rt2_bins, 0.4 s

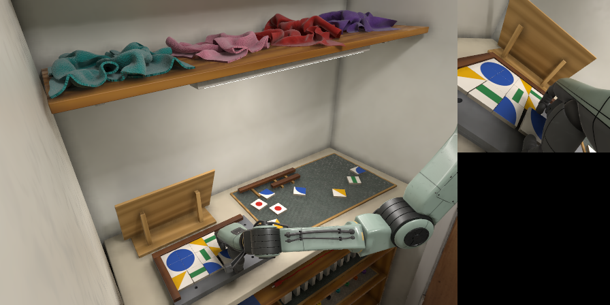R 449 523 35, 20 1 -98, 98 6 20, 27, tips 22 25 129, 22 88 130, 8 54 76, -14 51 67. Camera -152 783 769, 79 -38 -48, -46 -89 -6

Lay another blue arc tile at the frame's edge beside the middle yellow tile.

0 131 131 122 128 128 128 227 128 128 128 128 128 128 128 128 128 128 128 128
